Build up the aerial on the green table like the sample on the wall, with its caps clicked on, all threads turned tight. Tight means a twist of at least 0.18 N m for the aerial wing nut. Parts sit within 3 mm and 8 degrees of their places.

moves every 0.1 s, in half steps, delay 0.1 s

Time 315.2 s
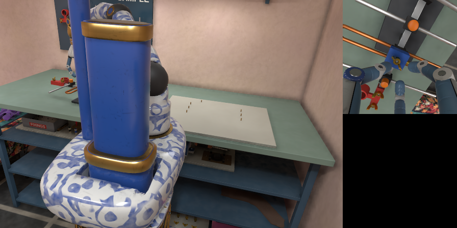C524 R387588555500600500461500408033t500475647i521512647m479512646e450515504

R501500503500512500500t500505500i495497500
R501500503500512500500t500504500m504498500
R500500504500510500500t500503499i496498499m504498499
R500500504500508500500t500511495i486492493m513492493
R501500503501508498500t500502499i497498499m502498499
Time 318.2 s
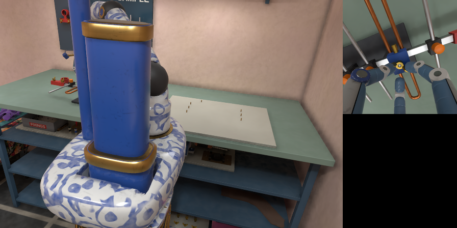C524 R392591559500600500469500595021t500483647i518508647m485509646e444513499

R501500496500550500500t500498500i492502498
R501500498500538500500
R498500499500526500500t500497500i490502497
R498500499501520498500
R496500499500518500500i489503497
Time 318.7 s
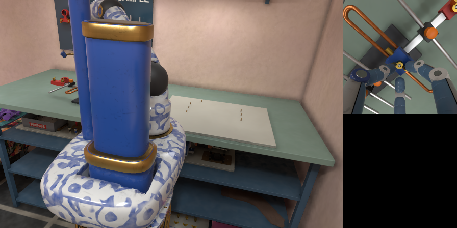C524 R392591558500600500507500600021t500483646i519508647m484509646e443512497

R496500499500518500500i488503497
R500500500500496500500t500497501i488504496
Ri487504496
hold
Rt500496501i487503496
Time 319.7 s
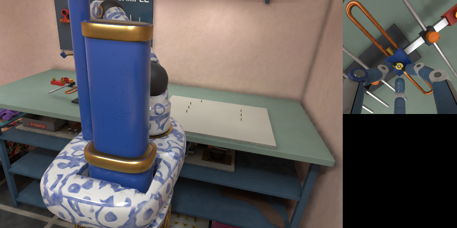C524 R392591558500600500491500600023t500480647i514511646m483510646e443512497

Ri494502497
Rt500501499i497501498
Rt500504499i499500499
R500494500t500499499i505501500m496502500
R500478500t500492499i513504501m491505500
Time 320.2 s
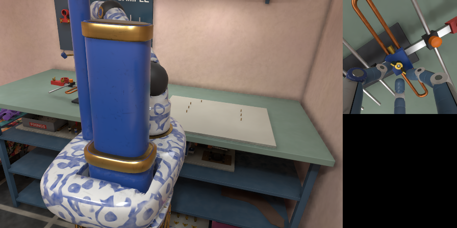C524 R392591559500600500482500598024t500478647i509516644m483510646e443513498

R501454496t500486500i521504502m487508501
R509422488t500487500i520503502m488507500
R518400477i514501502
R534398458
R544408444m498501500
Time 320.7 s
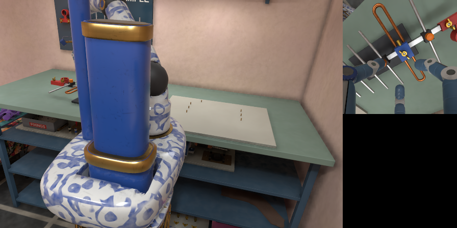C524 R395573555500600501482499598058t500463647i531519646m469518647e446506494

R544424444
R533444455
R520464471
R513478484
hold
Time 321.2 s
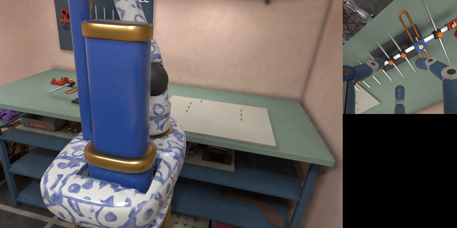C524 R403557543500600501482499598059t500462647i533519647m468519647e456490482

hold
hold
hold
hold
hold
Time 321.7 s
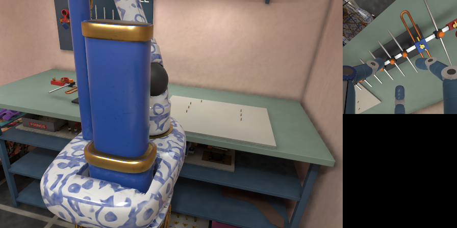C524 R404556543500600500482500598059t500462647i533519647m468519647e457489481

hold
hold
hold
hold
hold
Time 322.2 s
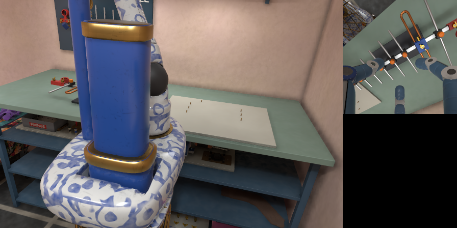C524 R404556543500600500482500598059t500462647i533519647m468519647e457489482

done
